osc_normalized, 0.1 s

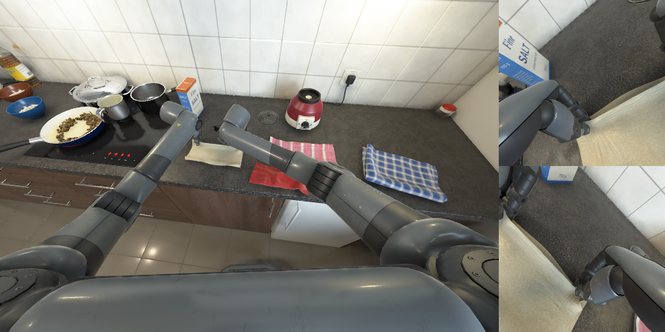R 649 38 924, -20 -1 -98, 98 0 -20, 0, tips 15 45 123, 24 52 125, 6 52 126, -13 50 121. L 678 218 925, -18 1 -98, -98 7 18, 0, tips 14 -39 124, 24 -49 125, 6 -52 125, -13 -50 120. Base. Head -2 55. Camera 123 -2 1510, 57 -2 -82, -3 -100 0

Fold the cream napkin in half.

[0.008, -0.001, -0.001, 0.000, -0.031, 0.000, 0.91, 0.003, -0.046, 0.000, 0.007, 0.057, 0.002, 0.000, 0.043, -0.008, -0.007, 0.030, 0.000, 0.004, 0.002, 0.005, -0.001, -0.029, 0.000, 0.94, 0.004, 0.034, 0.000, 0.006, -0.026, -0.002, 0.000, -0.039, -0.003, -0.007, -0.031, 0.000, 0.000, 0.000, 0.000, 0.000, 0.000]
